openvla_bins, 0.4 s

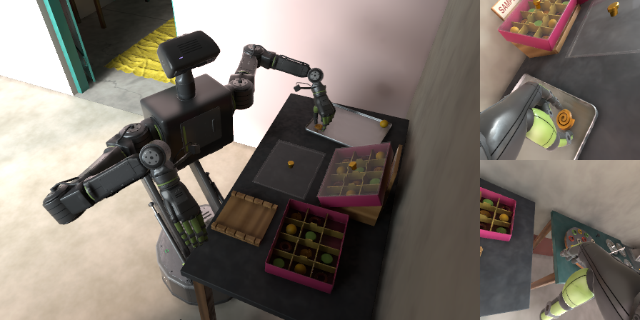R -132 177 999, 2 72 69, 61 54 -58, 96, tips 15 -12 123, 21 106 124, 4 106 125, -13 107 122, -28 104 102. L 361 -156 1654, 2 73 68, -39 -62 68, 28, tips 15 -16 125, 15 -75 126, 7 -44 74, -9 -40 66, -22 -39 59. Base. Camera 1053, -2 -72 -69

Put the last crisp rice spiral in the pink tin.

128 128 128 128 128 128 255 128 128 128 128 128 128 128 128 128 128 128 128 128 128 128 128 128 128 128 128 128 23 128 124 128 129 134 127 129 128 127 128 128 126 128 128 128 128 128 128
